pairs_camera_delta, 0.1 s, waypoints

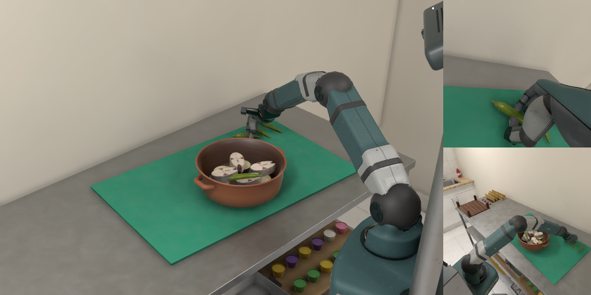R 89 -36 2130, -30 82 49, -3 -52 85, 5, tips 17 27 106, 20 50 107, 6 44 71. Base. Camera 1080, 0 -86 -52

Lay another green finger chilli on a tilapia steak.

position x=+0 y=-1 z=+0 rotation rx=-0.1 ry=-0.2 rz=+0.1 grip=-5 thumb thumb_x=+0 thumb_y=+3 thumb_z=-1 index index_x=+0 index_y=-3 index_z=-1 middle middle_x=+0 middle_y=+0 middle_z=-4 | base forward=+0 left=+0 turn_left=+0.0
